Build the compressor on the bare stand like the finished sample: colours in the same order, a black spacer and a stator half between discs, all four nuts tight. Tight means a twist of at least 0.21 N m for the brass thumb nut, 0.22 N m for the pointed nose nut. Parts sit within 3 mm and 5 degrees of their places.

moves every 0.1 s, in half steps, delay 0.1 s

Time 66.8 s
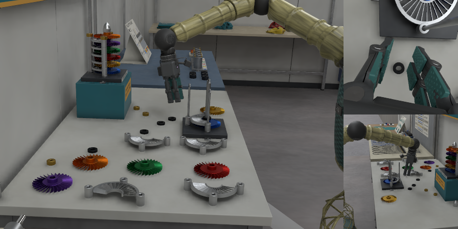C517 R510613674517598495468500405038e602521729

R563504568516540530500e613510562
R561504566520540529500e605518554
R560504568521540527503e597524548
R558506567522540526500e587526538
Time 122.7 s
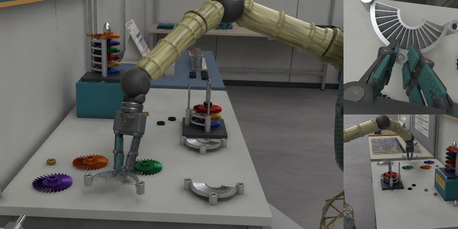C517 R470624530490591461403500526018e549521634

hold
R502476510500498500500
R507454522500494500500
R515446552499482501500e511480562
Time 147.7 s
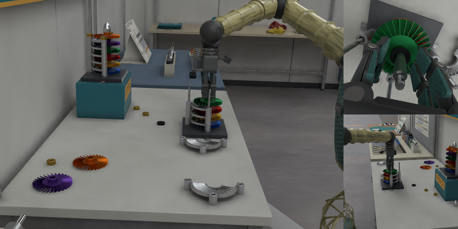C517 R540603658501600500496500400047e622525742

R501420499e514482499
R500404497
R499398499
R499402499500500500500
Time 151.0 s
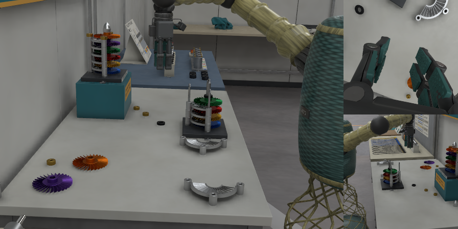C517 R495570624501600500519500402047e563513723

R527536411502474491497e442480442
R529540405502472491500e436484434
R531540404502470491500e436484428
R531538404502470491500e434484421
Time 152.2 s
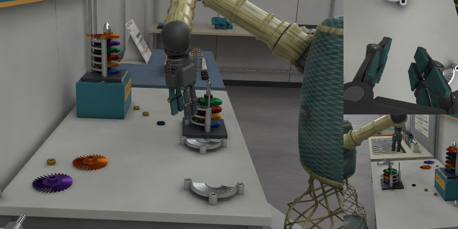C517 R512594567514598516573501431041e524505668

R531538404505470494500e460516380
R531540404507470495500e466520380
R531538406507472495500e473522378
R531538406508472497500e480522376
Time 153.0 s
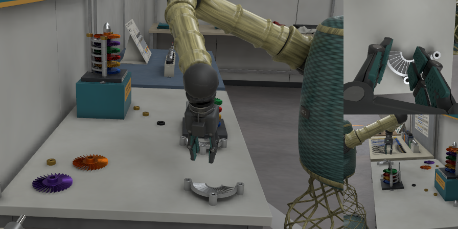C517 R526612523510593535596500472038e511514614

R525558428506478500500e505542399
R515558457503486500500e502536435
R508548483500494500500e497528470
R501526499
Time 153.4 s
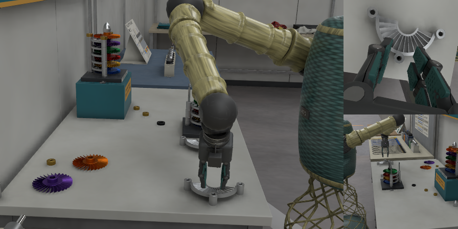C517 R531622508506591541599500487038e511522592

R499508501
hold
hold
hold
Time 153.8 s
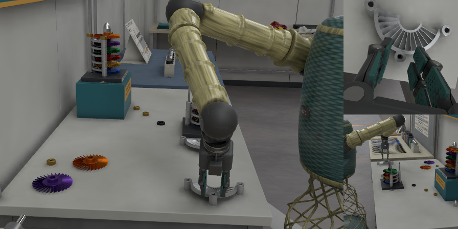C517 R531627507505591540599500488038e511524591

hold
R501512499
R501524501
R501528501
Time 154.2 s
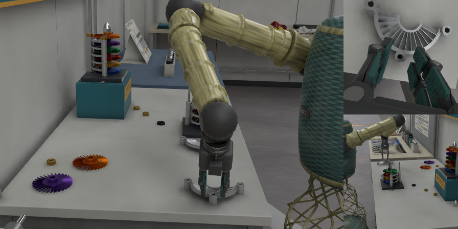C517 R531628507505591540599500488038e511524591

R500522500500502500500e496516496
R500512500e497512497
Re499504501
hold
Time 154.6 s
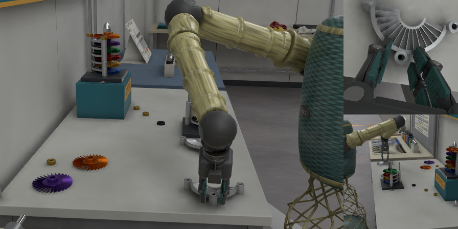C517 R531633507506591540599500487038e510527590

R500500500500500500462
hold
hold
hold
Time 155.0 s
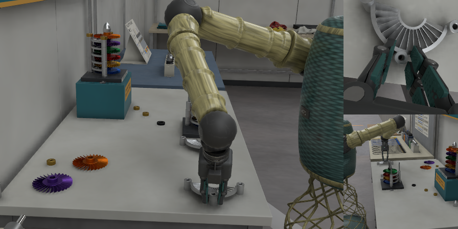C517 R531633508506591540599500487018e510527590

hold
hold
R500480500
R500462500
R501456499e505480507
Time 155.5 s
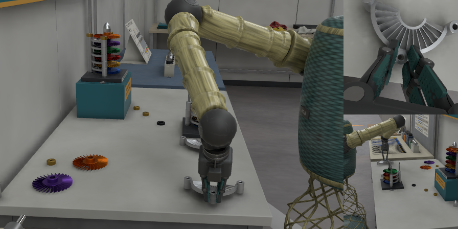C517 R531632508506591540599500487018e510526591

R503464500
R500480500
R500492500
hold
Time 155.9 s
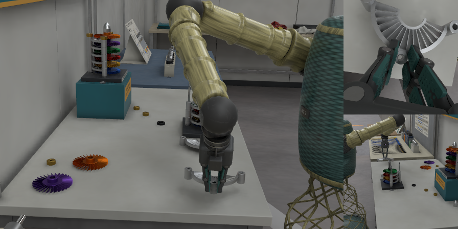C517 R531624508506592540599500487018e511522592

hold
R499478507501502501500
R497454521501506501500e503472530
R495446553500516500500e498466565
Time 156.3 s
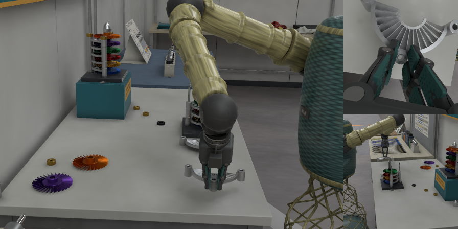C517 R531623508505591540599500487018e512521593

R491452581500526500500e495466592
R489458595501530499500e498466603
R489462598501530499500e501470609
R489462598501530499500e507472612
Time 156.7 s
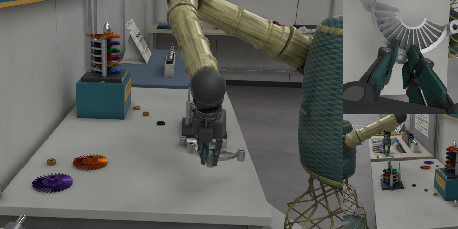C517 R529611526513592538595500468018e511513611

R491462600501530499500e512474611
R491464602503530500500e517476615
R492464601503530500500e523480615
R493464599501528499500e528480615
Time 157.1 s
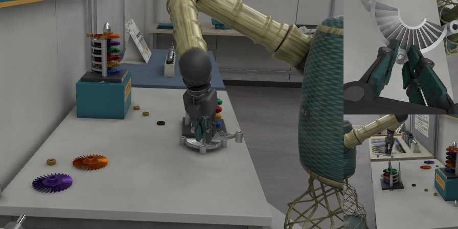C517 R527604548520592534585500448018e514507636

R493464599501528499500e534484614
R492464601501528499500e541486616
R494466602501528499500e547492615
R495466601503528500500e551494614
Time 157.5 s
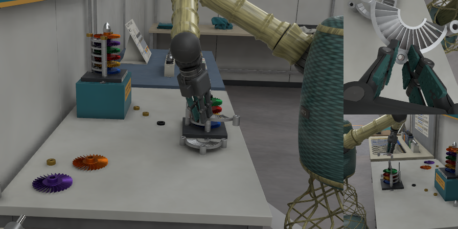C517 R526597567527592530574500433018e522504662

R496466599503528500500e555498612
R496466599501528499500e561504612
R496464599501528499500e566508609
R498466603503528500500e570514604
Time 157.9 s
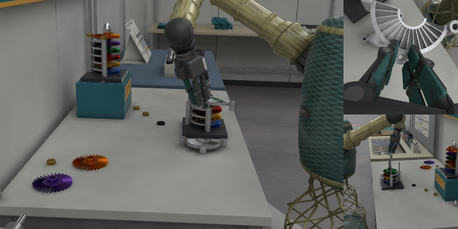C517 R526590588532592523559500419018e534504687

R498466601503528500500e573518601
R499466599501526499500e575522595
R501466600501526499500e578530592
R502466602501528499500e579536588
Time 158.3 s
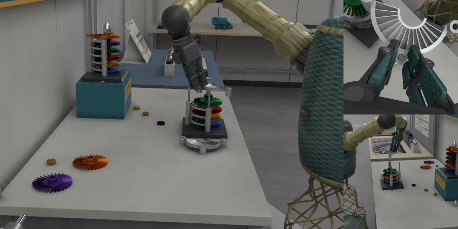C517 R525583610537592516541500409018e550508710

R503466600503528500500e579542583
R503468600503526500500
R503468600501526499500
R505470602503526497500
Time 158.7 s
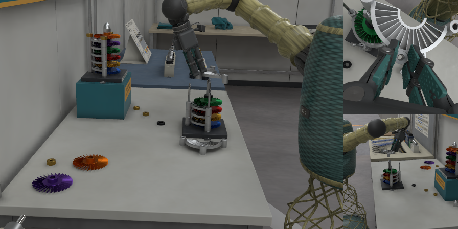C517 R526575635539592507519499402018e569517728

R506480600504526498500e571568559
R506510589503524500500
R505538575501520499500
R502550545501512499500
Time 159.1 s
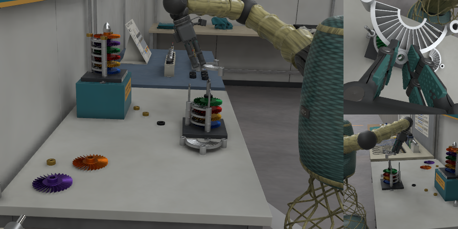C517 R528574656540592499500499400018e585532742

R501546517
R500526500
R501506496
hold
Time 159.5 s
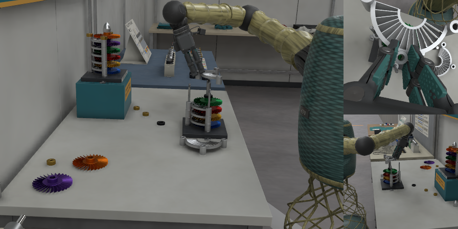C517 R528582660541591499496500400018e589540745

hold
hold
hold
R500498497
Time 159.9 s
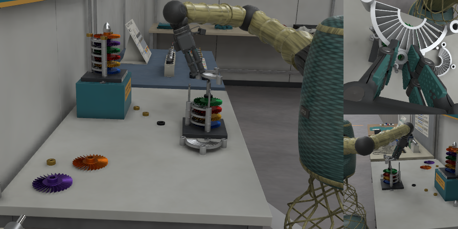C517 R528582660541591498496500400018e589540745

hold
R499498499
hold
hold
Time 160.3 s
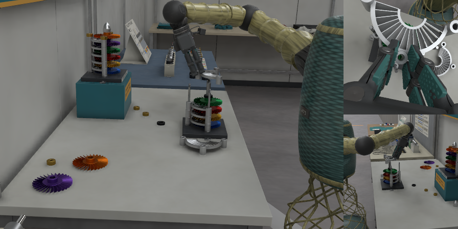C517 R528582660541591499496500400018e589539745

hold
R484506497
R470512494
R463514493
R467516495
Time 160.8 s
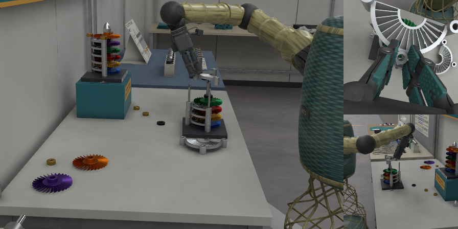C517 R526583660541591499496500400018e587537744

R481522497500498500500
R494528497
R500538500
R501548499
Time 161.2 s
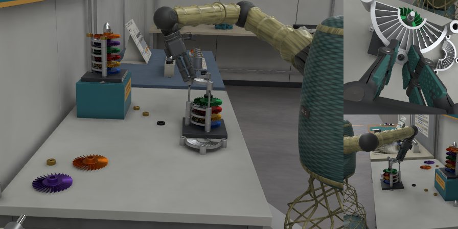C517 R520588659541591499497500400018e583536742

R501560499e496524504
R501564499e496524504
R501550499
R501530499
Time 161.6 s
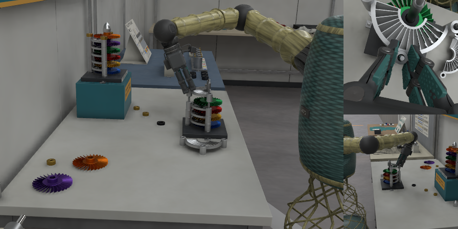C517 R520601659541591499497500400018e582540742

R501512499
hold
hold
R501500499500500500517
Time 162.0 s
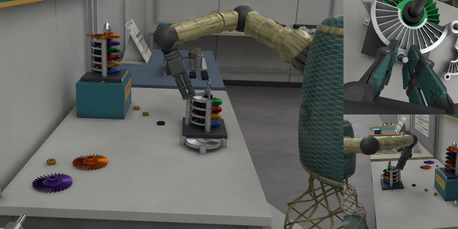C517 R520605659541591499497500400018e582540742

hold
hold
hold
hold
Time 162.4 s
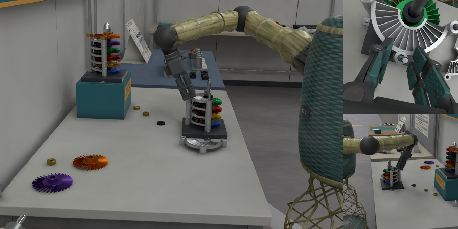C517 R520605659541591499497500400036e582541742

hold
R500472497
R500444497
R494418492
R486408479501500501500
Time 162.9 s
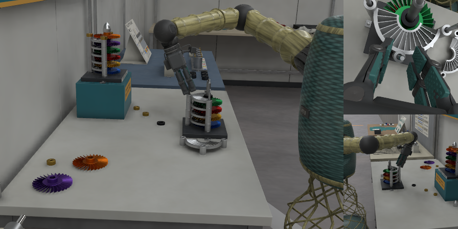C517 R520599659541591499497500400036e582539742

R467426456502500504500
R447456433500500506500e441440455
R438490419500500506500e426444444
R435514417499502507503e423454439
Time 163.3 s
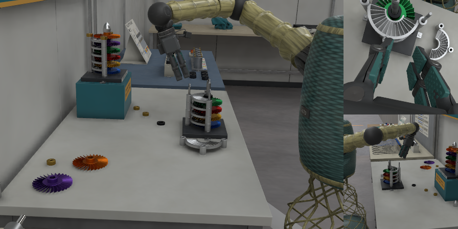C517 R513584650538593499497500400036e575527736

R434526415500502508500e423460436
R434528415499500510500
R434528415499500510500
R434528415499500510500
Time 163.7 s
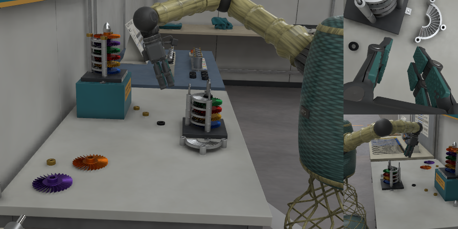C517 R497589630533595500497501400039e558518722

R435528414499500510500e430486428
R434528415499500510500e433494428
R435530417499500510500e435496425
R434528415499502510503e438496422
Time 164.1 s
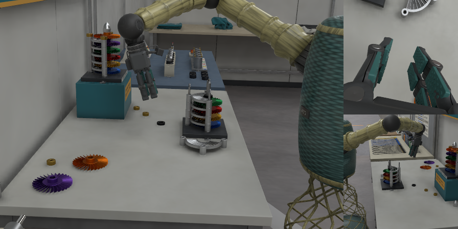C517 R482594612527596500497501400039e542514705

R434528415499502510500e441502422
R435530417499500510500
R435530417499500510500
R434528415499500510500e449510416
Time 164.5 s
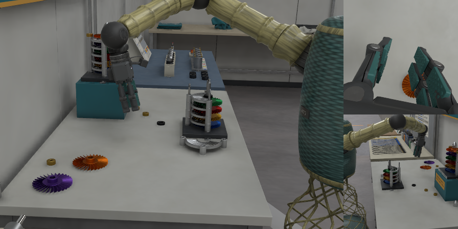C517 R469600596522598500497501400042e529513687

R435528414501500511500e452516416
R434530415501500511500e455518416
R435530417499500510500e459520414
R434528415499500510503e462522411
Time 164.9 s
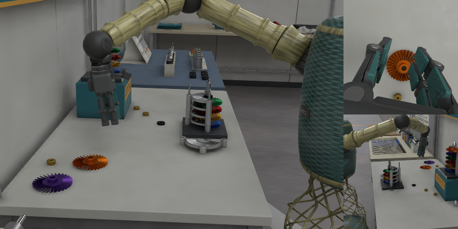C517 R453606576515599500497501400042e518516668

R434528415499500510500e464526408
R434528415499500510500e467530408
R435530417501502511500e471532407
R434530418501502511500e476534405
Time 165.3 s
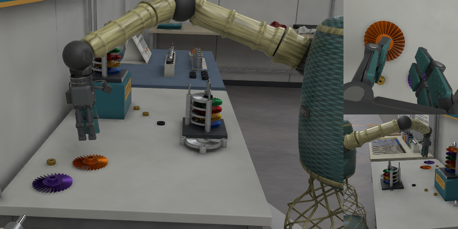C517 R439612558510600500497500400045e510522648

R434530415499500510500e478542402
R434530415499500510500e482546400
R438540422501500511500e487550402
R447550433499500510500
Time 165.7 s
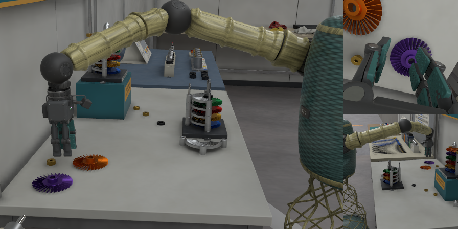C517 R424618540504600500496500400045e504531626

R467556459499500507500
R485550484
R496528499
R500510500
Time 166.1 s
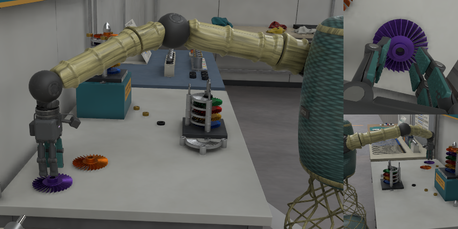C517 R418629533501600500496500400045e503541612

hold
hold
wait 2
R501500501
hold
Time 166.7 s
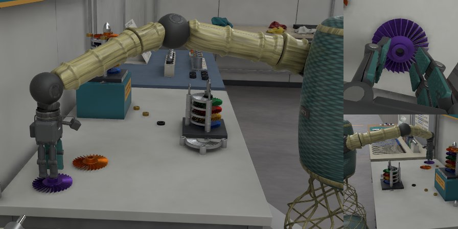C517 R418629533500600500496500400045e503541612

hold
hold
R501512501
R501524501
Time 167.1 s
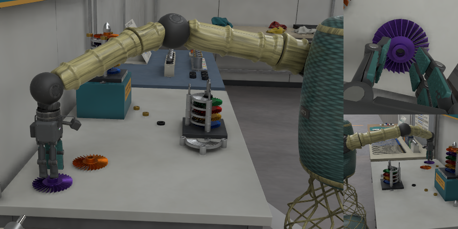C517 R418629533500600500496500400045e503541613

R501526501
R500520500e497516503
R500510500
R500504500
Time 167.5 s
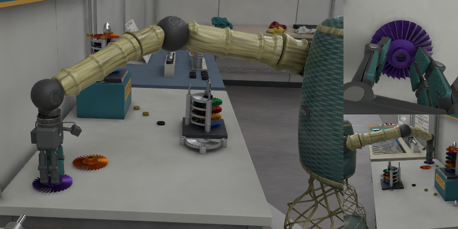C517 R419634534500600500496500400045e502544613

hold
R501500499500500500460
R501500499500500500460
R500500500500500500460
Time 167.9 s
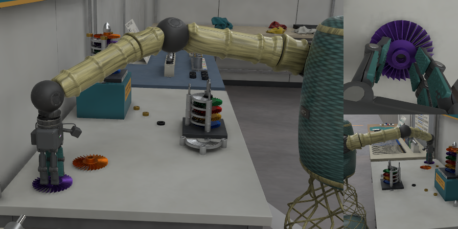C517 R419635534500600500496500400045e502545613

hold
hold
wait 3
R500478500
R500452500
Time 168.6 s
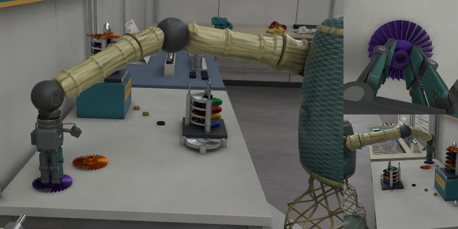C517 R419635533500600500496500400027e502545613

R501422499
R503406500e509454508
R500402500e510456507
R499410501e511458502
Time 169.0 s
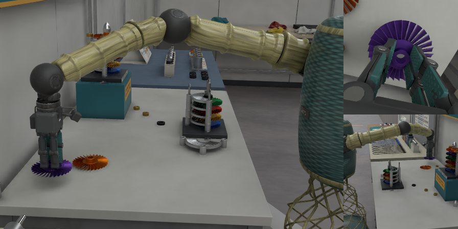C517 R419620533500600500496500400027e504536614

R500426500e508466500
R501448499e507478501
R500474500
hold
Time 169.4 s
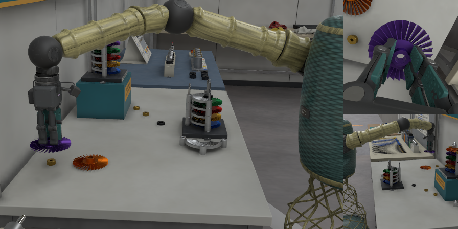C517 R419605533500600500496500400027e505529614

hold
hold
B500500499
B500500490
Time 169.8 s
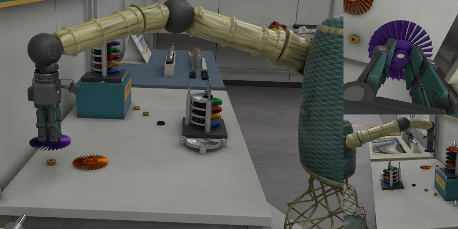C517 R419604533500600500496500400027e506529614

B500500475
R500498506 B500500458
R500498508 B500500445
R500498506 B500500438
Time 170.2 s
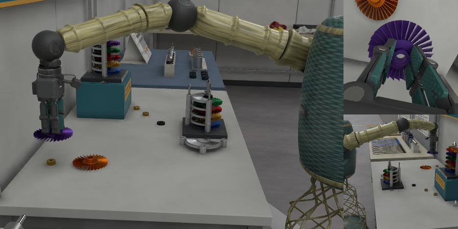C517 R416604556500600500487500401027e509529625

B500500437
B500500441
B500500452
R501498499501500501500 B499500467
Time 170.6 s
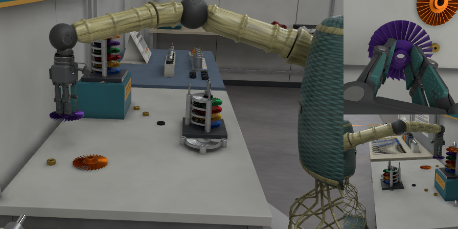C517 R417604600500600500469500405027e521529651

R500500494 B499500484
R500498492
hold
hold
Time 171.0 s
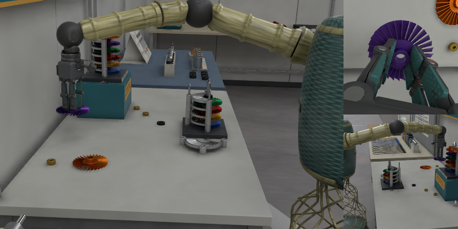C517 R419603609500600500465500406027e526528659

hold
hold
hold
hold
